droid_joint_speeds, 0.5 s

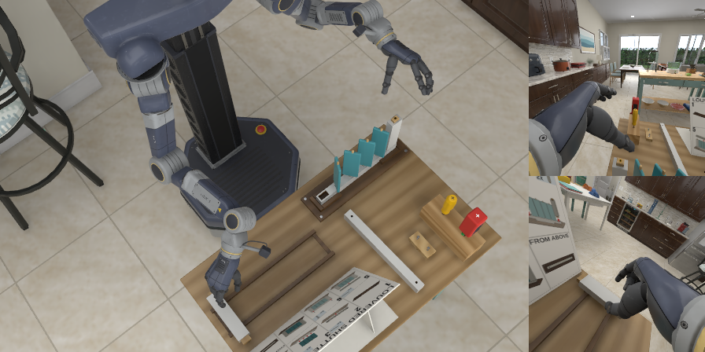R joints 31 29 -40 76 -32 -79 88, 582 -378 119, 30 -17 -94, 25 -94 25, 29, tips 15 16 124, 15 77 125, 6 43 74, -10 41 66, -22 39 60. L joints 94 34 -66 120 53 -53 30, 499 322 363, 63 -46 -63, -77 -45 -44, 96, tips 15 12 123, 21 -106 124, 4 -106 125, -13 -107 122, -28 -104 102. Torso joints 611. Base. Camera 1029 -437 1779, -37 20 -91, 62 78 -8

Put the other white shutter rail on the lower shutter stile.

[-0.12, 0.27, 0.31, -0.57, 0.37, 0.05, 0.31, 0.69, 0.000, 0.000, 0.000, 0.000, 0.000, 0.000, 0.000, 0.000, 0.000, 0.000, 0.000, 0.000, 0.000, 0.000, 0.000, 0.00, 0.00, 0.00, 0.00, 0.00, 0.00, 0.00, 0.00, 0.000, 0.000, 0.000, 0.000, 0.000, 0.000, 0.000, 0.000, 0.000, 0.000, 0.000, 0.000, 0.000, 0.000, 0.000, 0.000, 0.000, 0.000, 0.000]
